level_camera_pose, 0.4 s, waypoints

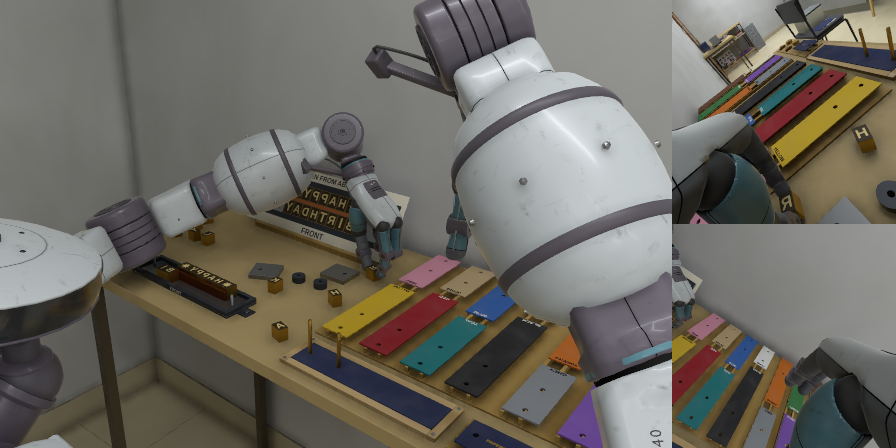R 176 275 670, 0 100 0, 64 0 77, 119, tips 21 -14 152, 30 130 154, 6 130 155. L 78 532 1091, 2 100 -3, -64 3 77, 7, tips 22 -39 153, 23 -78 155, 8 -54 89. Base. Camera 562, 0 38 92, 100 -1 0
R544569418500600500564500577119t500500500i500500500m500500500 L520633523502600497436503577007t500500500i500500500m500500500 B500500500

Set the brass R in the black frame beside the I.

R544569417 L518621523503600497436504577000t501488497i502512497m500500495
